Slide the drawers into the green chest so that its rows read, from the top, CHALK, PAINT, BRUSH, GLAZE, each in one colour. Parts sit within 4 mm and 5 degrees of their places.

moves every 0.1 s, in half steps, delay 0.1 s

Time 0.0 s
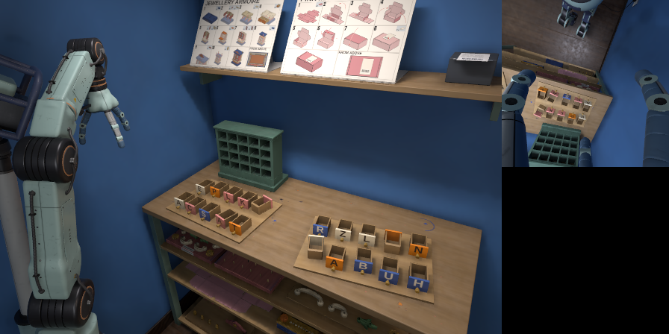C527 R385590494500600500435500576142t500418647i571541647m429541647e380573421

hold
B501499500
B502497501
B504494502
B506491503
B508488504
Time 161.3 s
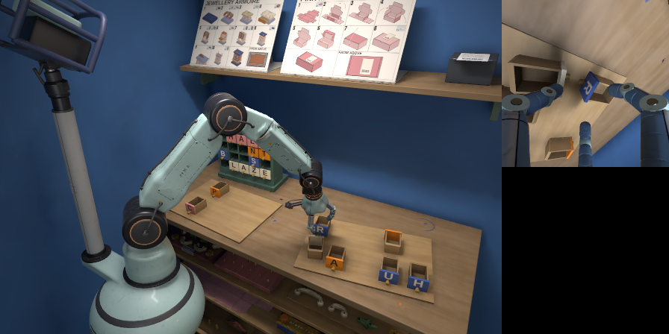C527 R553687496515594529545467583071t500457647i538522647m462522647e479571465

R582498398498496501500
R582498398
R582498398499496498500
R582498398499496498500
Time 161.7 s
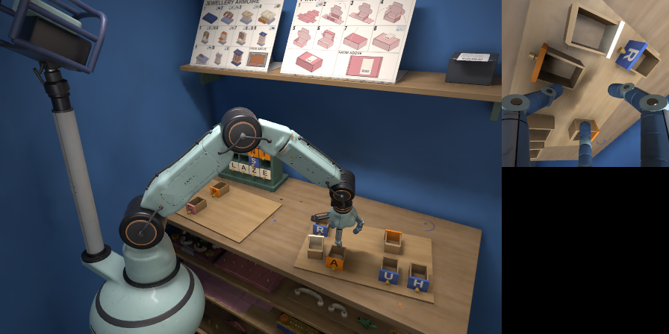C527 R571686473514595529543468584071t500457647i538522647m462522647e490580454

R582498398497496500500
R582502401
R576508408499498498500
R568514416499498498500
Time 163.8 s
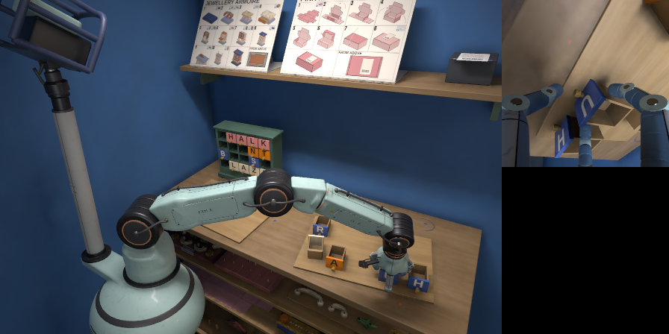C527 R595703444513595528539469587071t500457647i538522647m462522647e506614437

Rt500513500i490494500
Rt500513500i489494500m511494500
Rt500513499i500501499m500501499
Rt500513499i501502499
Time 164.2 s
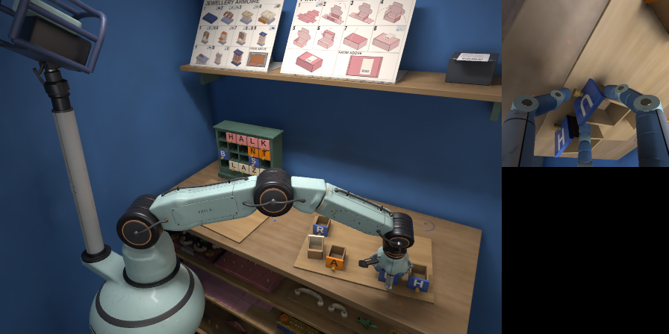C527 R595703444513595528539469587051t500472647i532517648m468517648e506614437

Rt500513500
R500500500t500507500i498500499m503500499
Rt500500498i491496498m508496498
Rt500503496i484491496m516491496
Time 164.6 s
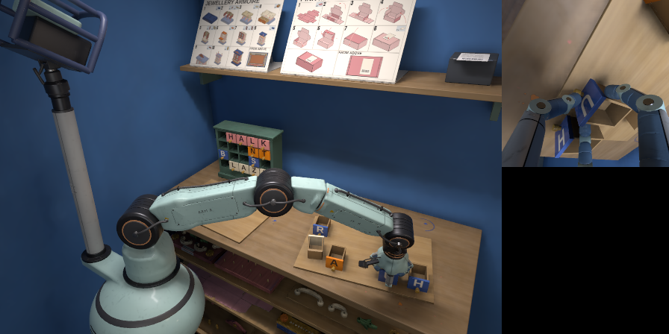C527 R595703444513595528539469587044t500486647i534519646m468518646e506614437

Rt500509493i477488492m522488492
Ri478489492m523489492
Ri478492492m522492492
Rt500504498
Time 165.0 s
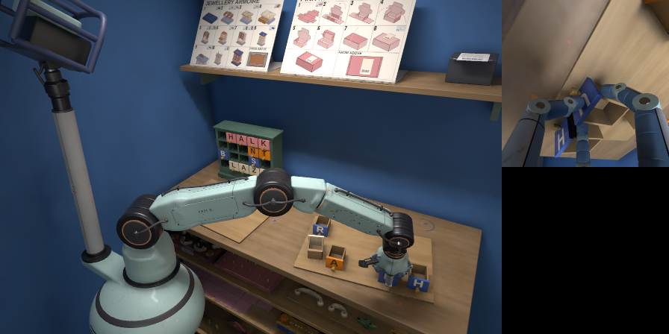C527 R595703444513595528539469587035t500490642i532512646m469512646e506614437

hold
Rm522494492
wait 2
R500480500
R497460502i477494492
R483440517
R465430540500502500500
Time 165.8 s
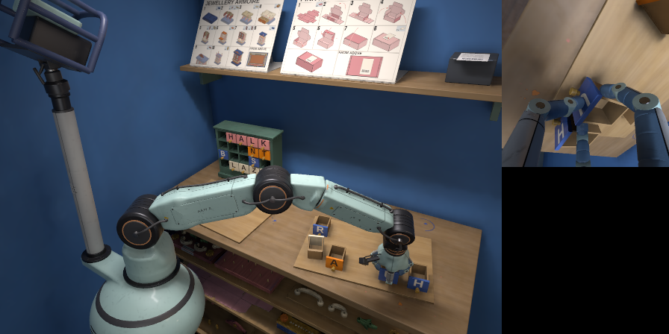C527 R594698445513595528539469587035t500490642i532513646m469512646e504607439

R442442567
R423462585500502500500
R417478593
R415484594501502502500
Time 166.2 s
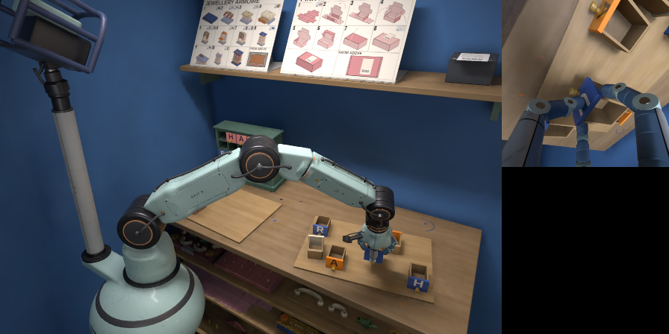C527 R581687460514595528540469586035t500490642i532513646m469512646e494585449

R413490595500504503500
R413492598i477495492m523495492
R415492597501502502500
R413492595501502502500
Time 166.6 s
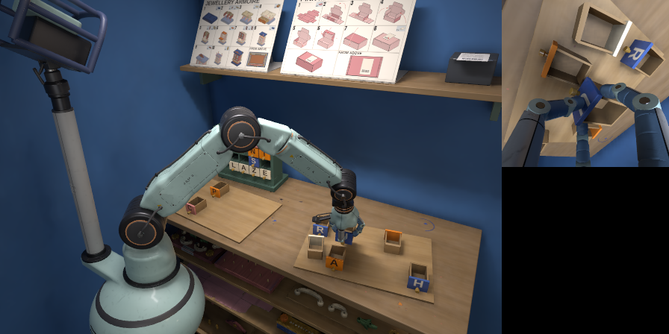C527 R562685481515595527542469585035t500490642i532513646m469512646e482573460

R413490595500502500500
R416490596500504500500
R415492597
R415492597501502502500
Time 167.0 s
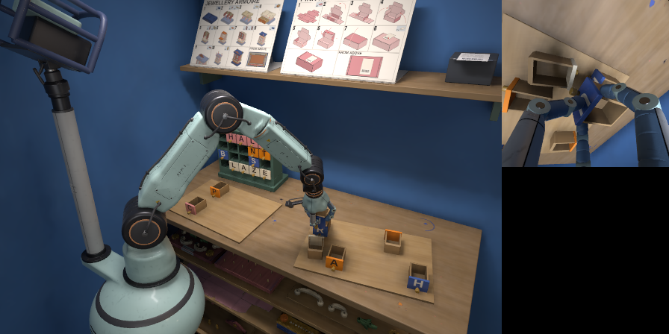C527 R544683502516595527545469584035t500490642i531513646m469512646e471565469

R415490597501502502500
R413490598501502502500
R413492595501502502500
R413492595501502502500
